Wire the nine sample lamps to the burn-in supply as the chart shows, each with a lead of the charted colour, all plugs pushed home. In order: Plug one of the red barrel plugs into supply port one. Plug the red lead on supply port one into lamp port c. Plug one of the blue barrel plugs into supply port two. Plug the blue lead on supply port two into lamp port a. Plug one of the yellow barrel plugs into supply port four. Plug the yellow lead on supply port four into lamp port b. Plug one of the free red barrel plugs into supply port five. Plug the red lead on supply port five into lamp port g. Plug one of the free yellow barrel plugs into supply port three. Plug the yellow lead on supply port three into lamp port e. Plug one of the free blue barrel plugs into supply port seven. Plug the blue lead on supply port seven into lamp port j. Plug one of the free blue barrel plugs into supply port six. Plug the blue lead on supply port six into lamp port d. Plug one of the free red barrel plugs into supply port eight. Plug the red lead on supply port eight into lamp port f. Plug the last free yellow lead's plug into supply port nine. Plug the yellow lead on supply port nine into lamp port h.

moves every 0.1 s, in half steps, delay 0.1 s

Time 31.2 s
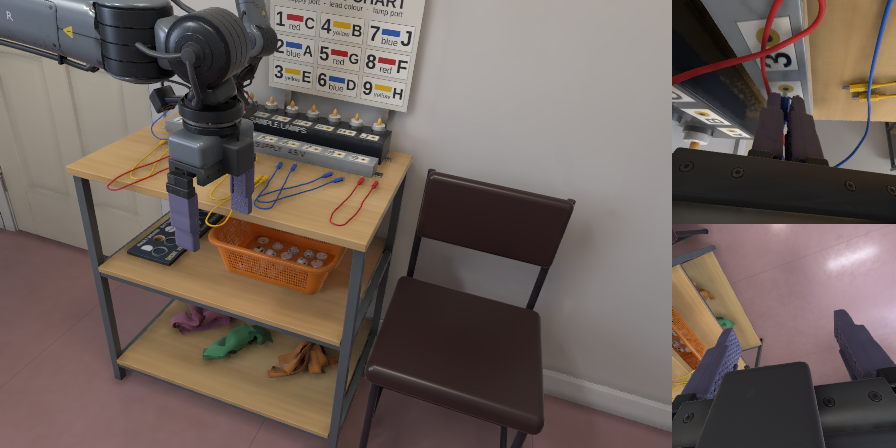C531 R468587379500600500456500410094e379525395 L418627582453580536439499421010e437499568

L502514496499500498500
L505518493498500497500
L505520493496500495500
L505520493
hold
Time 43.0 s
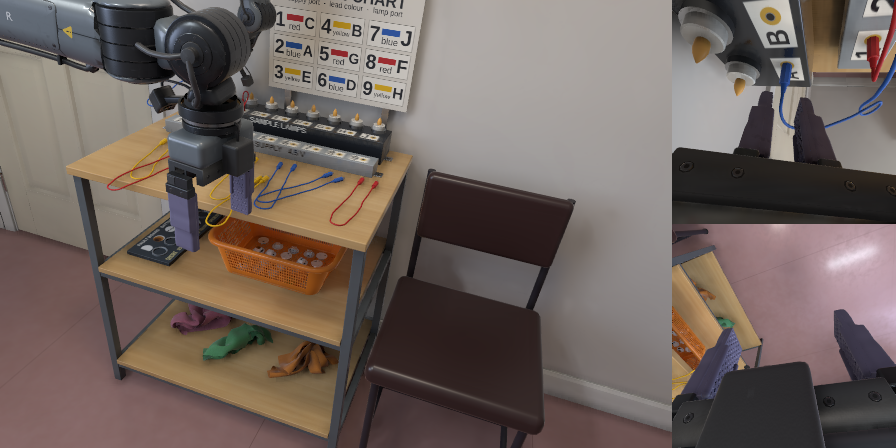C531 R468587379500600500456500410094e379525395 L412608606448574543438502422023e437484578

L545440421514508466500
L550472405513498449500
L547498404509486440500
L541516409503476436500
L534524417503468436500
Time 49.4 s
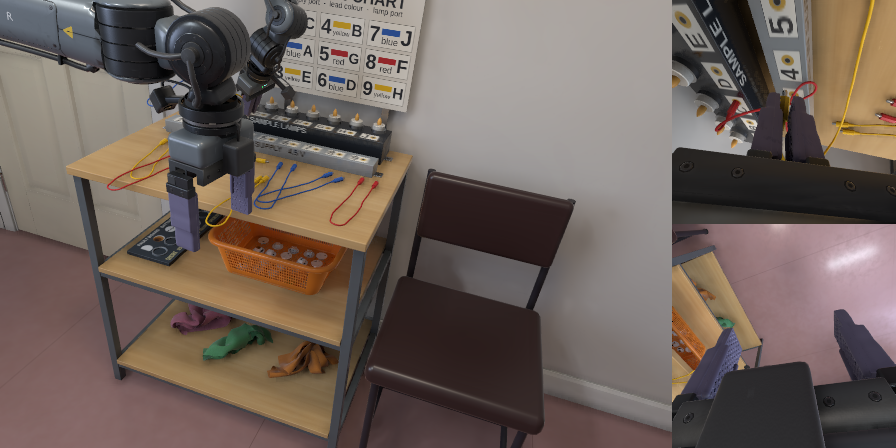C531 R468587379500600500456500410094e379525395 L448614568474586544440521423010e443493568

L501540514495522522500
L502536509497512510500
L501526502
L501512502
hold
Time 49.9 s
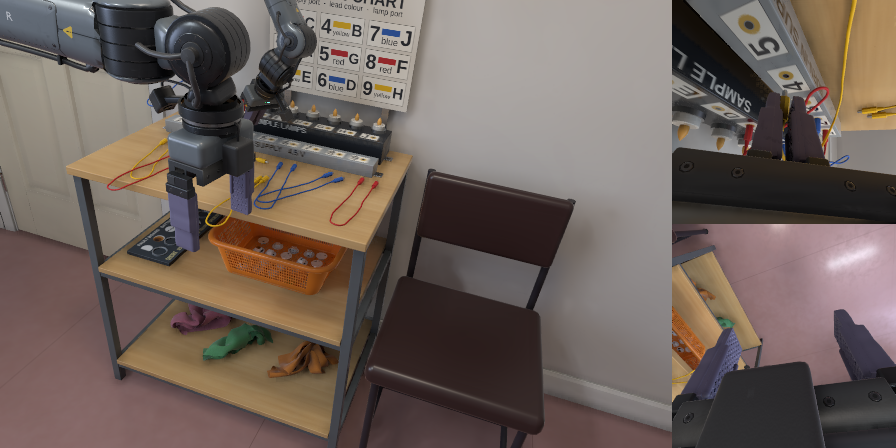C531 R468587379500600500456500410094e379525395 L449623571464581546421500438010e445502558

hold
hold
L500508500500500503500
L501516502498500504500
L502516499
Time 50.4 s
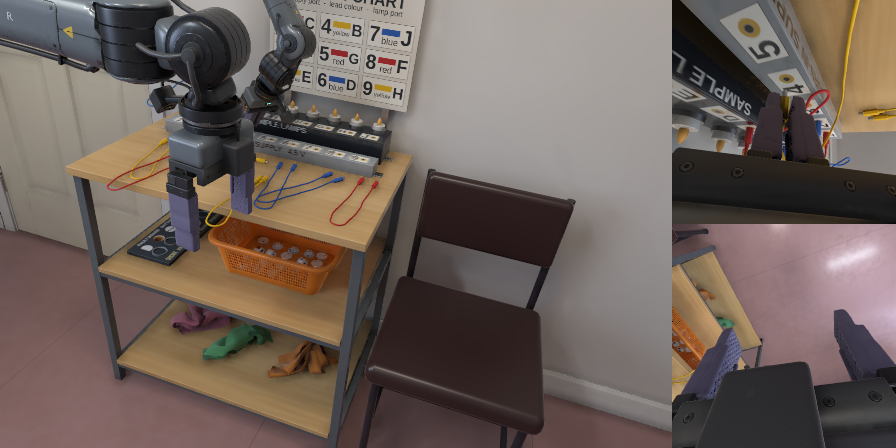C531 R468587379500600500456500410094e379525395 L449624572463581546421499439010e445503557

L500512500
L500510500
L499512498
L500514497
L501518494499500498500
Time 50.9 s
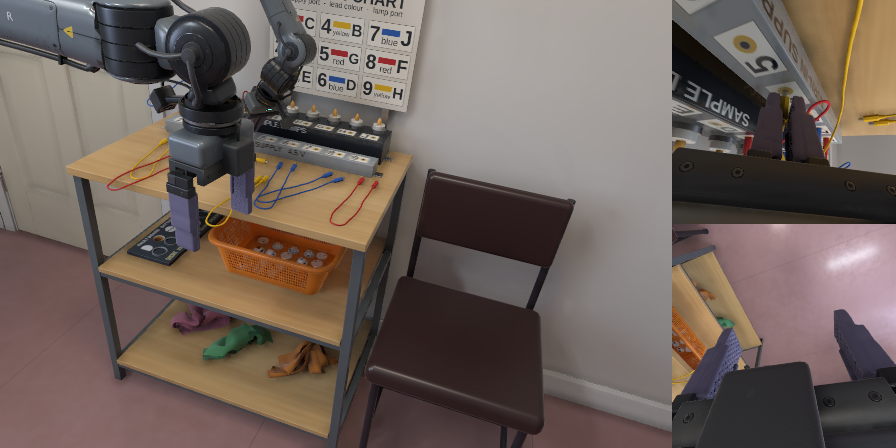C531 R468587379500600500456500410094e379525395 L449628572462581546421498439010e445506553

L502518493496500498500
L502520493
hold
hold
L501512494496500495500
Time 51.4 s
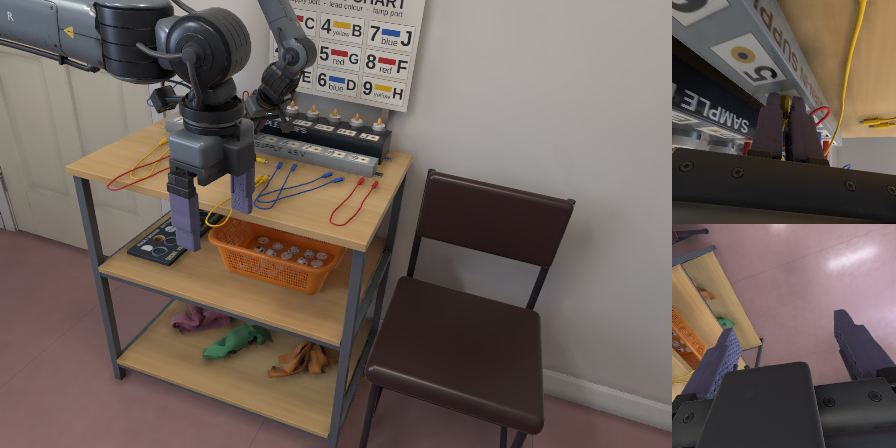C531 R468587380500600500456500410094e379525395 L449630572461580546421497438010e445508550

hold
hold
L500508497499500498500
L500502500499500498513
hold
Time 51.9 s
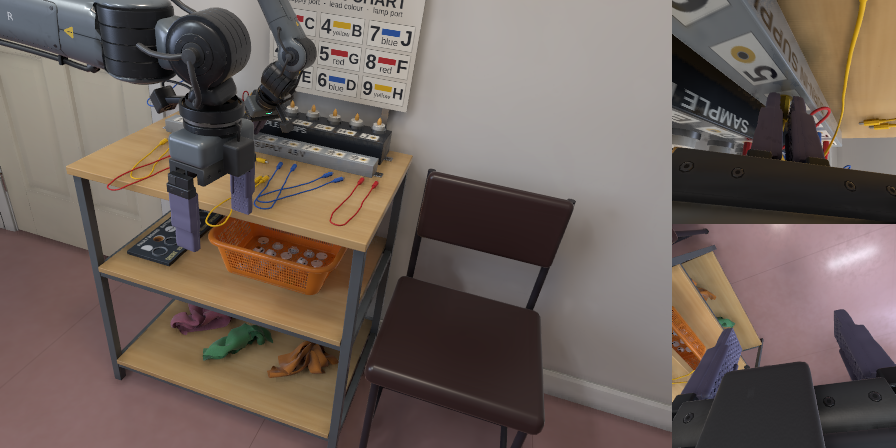C531 R468587380500600500456500410094e379525395 L449630572462580546421498438010e445508550

hold
L500502500500500500500
L502498499
L505486491
L510472484499498498500
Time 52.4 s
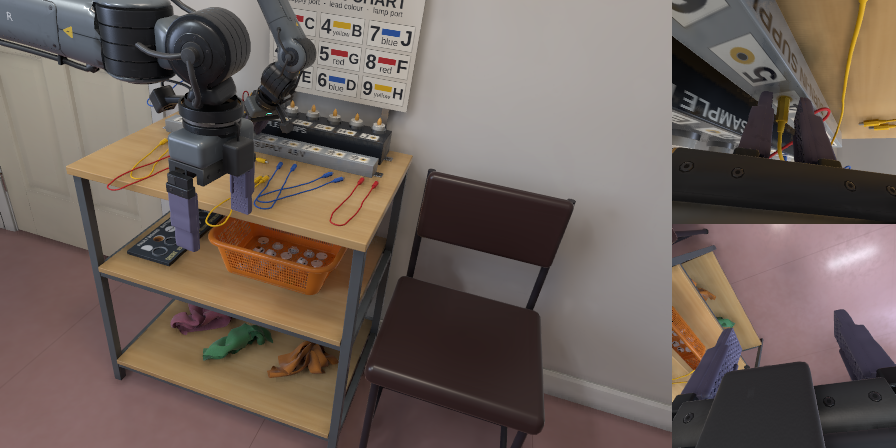C531 R468587379500600500456500410094e379525395 L449630571462580546421498438023e445508550

L511466479496496488500
L507464474494494477500
L499468473490490462500
L496474472484488451500
L491482476481486446500
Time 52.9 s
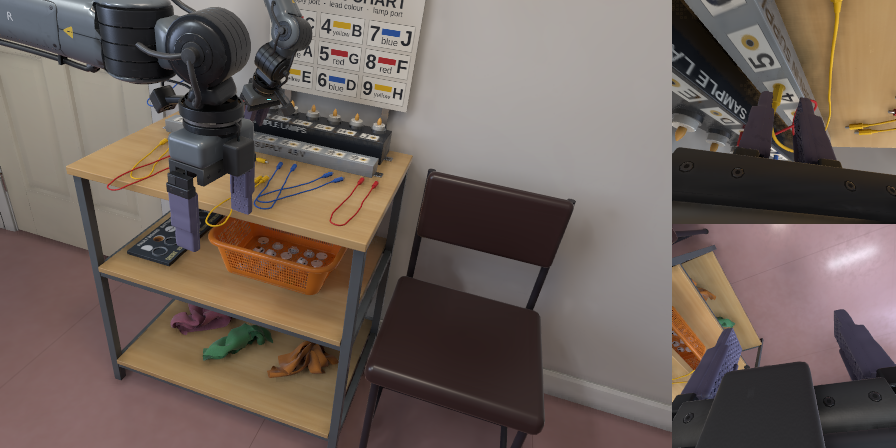C531 R468587379500600500456500410094e379525395 L451621565476588540425509435023e444496566

L491488476478486446500
L490494477476488450500
L492498483476490453500
L494502487474490454500
L494506487471488457522
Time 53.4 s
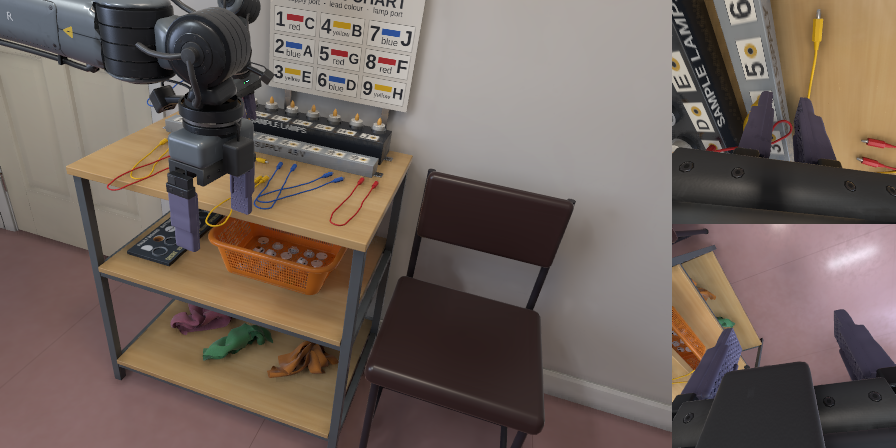C531 R468587379500600500456500410094e379525395 L449618559517597520442526423023e435481581

L496510485467488455500
L496512485464486452500
L495518484460484450500
L496522482458482449500
L496524482461482457500
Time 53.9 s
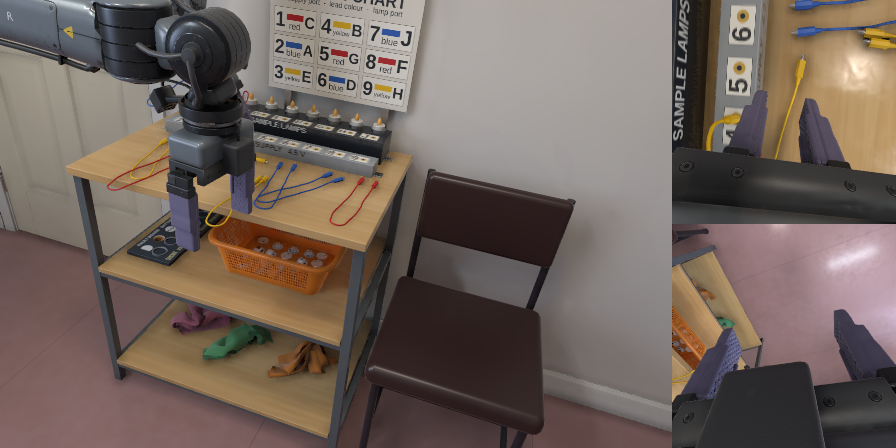C531 R468587379500600500456500410094e379525395 L448621555555583495464518408041e423492580

L496524485467486468500
L498518491480492480500
L499514496491496489500
L502508499
hold
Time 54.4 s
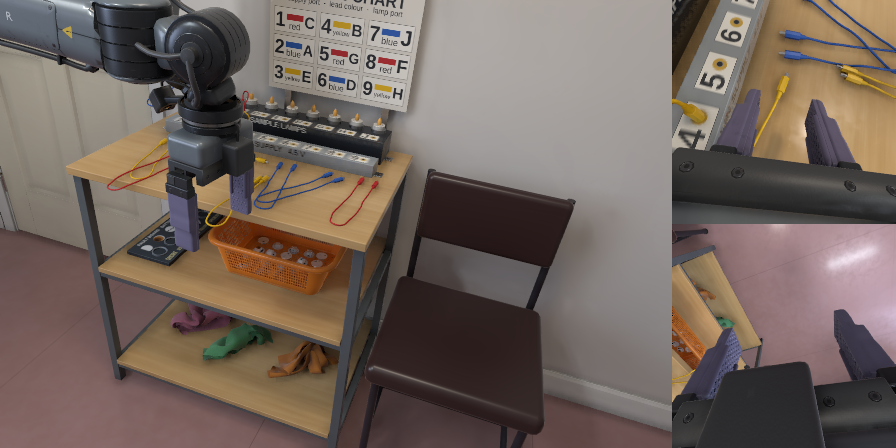C531 R468587379500600500456500410094e379525395 L447626551575564483478500403045e407510570

hold
hold
L516506498500500500481
L533514494500502503500
L548528490500506503500
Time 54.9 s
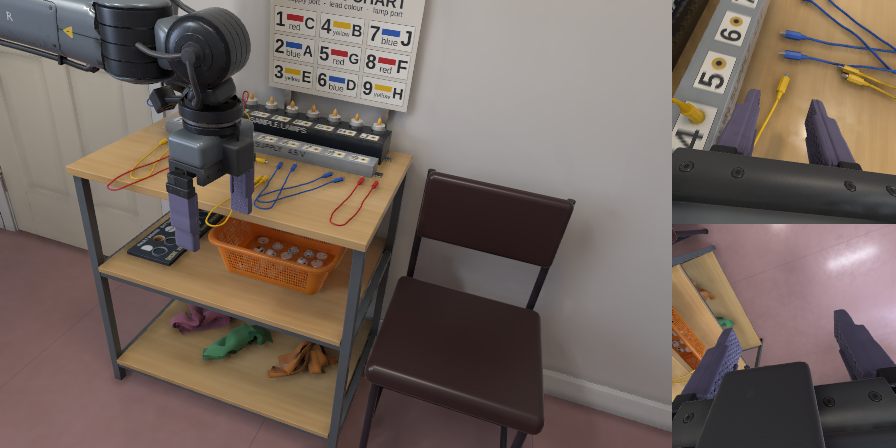C531 R468587379500600500456500410094e379525395 L448627551576563483478500403045e407511569

L552540492500508503500
L538544490500506503500
L523540494
L512530499501500502500
L504518499
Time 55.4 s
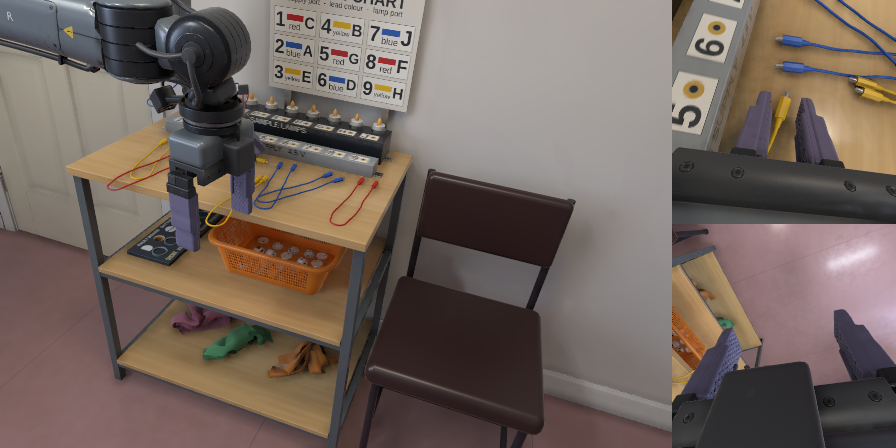C531 R468587379500600500456500410094e379525395 L459637549573565479473499404026e408518559

L501508502
hold
hold
L500500500500500500474
hold
hold
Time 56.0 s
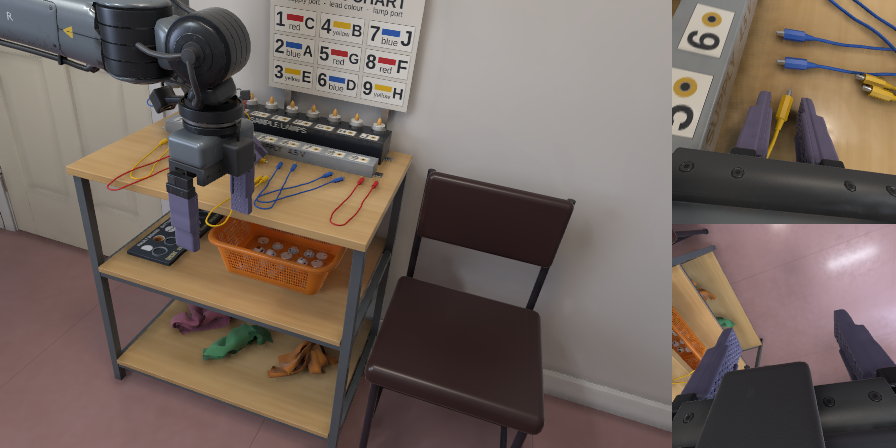C531 R468587379500600500456500410094e379525395 L460639548573565479473500404026e407520555

hold
hold
hold
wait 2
L500494500
L501484502501500502500
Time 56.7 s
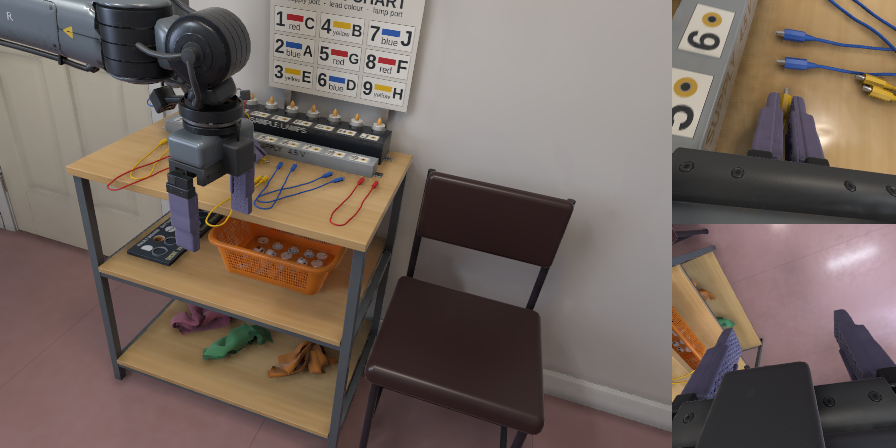C531 R468587379500600500456500410094e379525395 L460639549573565479473500404010e407520555

L499468506504502505500
L496452508505502509500
L492442516504502515500
L487436523507504522500
L479430532512506531500
